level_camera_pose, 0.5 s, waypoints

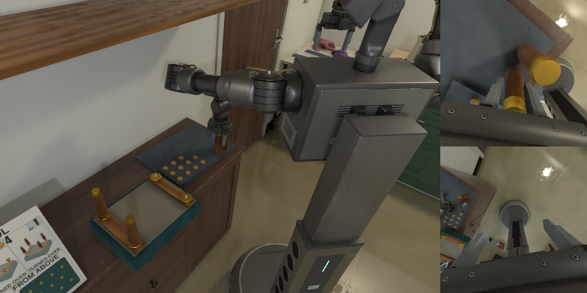R 449 389 1104, 0 100 0, 99 0 13, 110. L 49 890 1108, 0 100 0, 95 0 -30, 38. Base. Camera 970, 4 64 77, 100 -6 0
R612597526500600500599500513110 L512723527500600500595500470038 B500500500

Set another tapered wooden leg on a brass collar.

L512719527500600500595500470000
